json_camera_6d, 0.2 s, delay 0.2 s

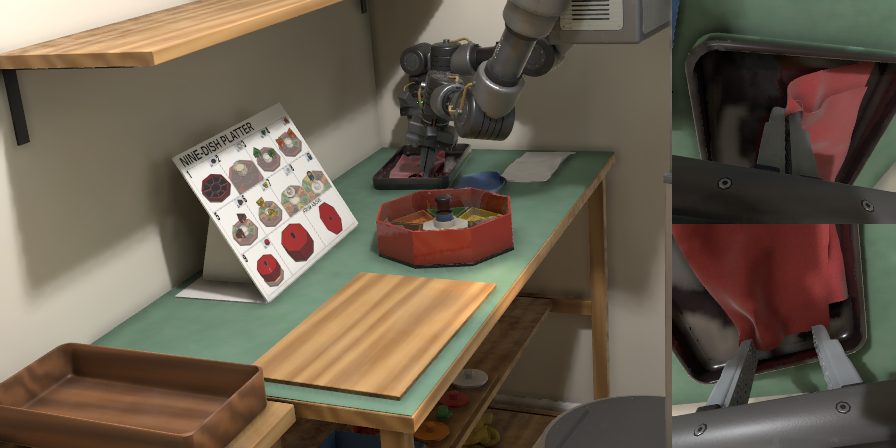R 228 -206 2623, 12 95 30, -93 0 37, 51. L 207 -121 2431, -14 87 48, -91 -30 29, 2. Base. Camera 695, -10 -94 -31
{"right": {"position": [0.228, -0.206, 2.623], "rotation": [-0.354, 0.326, -0.876, -0.928, -0.004, 0.374], "gripper": 0.051}, "left": {"position": [0.207, -0.121, 2.431], "rotation": [-0.397, 0.392, -0.830, -0.907, -0.303, 0.291], "gripper": 0.002}, "base": [0.000, 0.000, 0.000]}

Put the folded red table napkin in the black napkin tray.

{"right": {"position": [0.230, -0.189, 2.628], "rotation": [-0.354, 0.326, -0.876, -0.928, -0.005, 0.373], "gripper": 0.051}, "left": {"position": [0.207, -0.121, 2.431], "rotation": [-0.398, 0.391, -0.830, -0.907, -0.302, 0.292], "gripper": 0.000}, "base": [0.000, 0.000, 0.000]}
